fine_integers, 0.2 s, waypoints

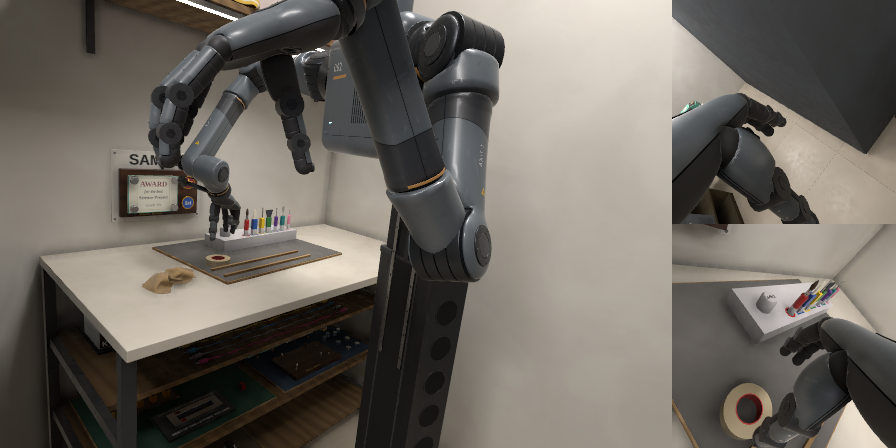R 273 -465 108, 1 -4 -100, -62 -78 2, 85, tips 17 -4 124, 28 97 125, 6 97 125, -13 40 66. L 421 358 384, 1 0 -100, -100 0 -1, 96, tips 17 13 122, 29 -106 123, 6 -107 125, -18 -107 121. Base. Camera 502 704 402, -46 -87 -20, -89 44 11
27293,-46469,10817,29369,-10253,313,8526,1673,-446,12367,2820,9725,12456,560,9734,12470,-1313,4044,6638,42097,35836,38414,-22230,22176,-109,9600,1686,1268,12194,2906,-10600,12348,560,-10692,12459,-1799,-10699,12100,0,0,0

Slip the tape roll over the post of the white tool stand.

27902,-46052,9317,29706,-10090,1,8528,1684,-434,12371,2851,9742,12453,560,9729,12467,-1317,4043,6650,42102,35823,38415,-22231,22178,-108,9600,1684,1260,12197,2905,-10594,12350,560,-10686,12460,-1800,-10704,12098,13,0,3
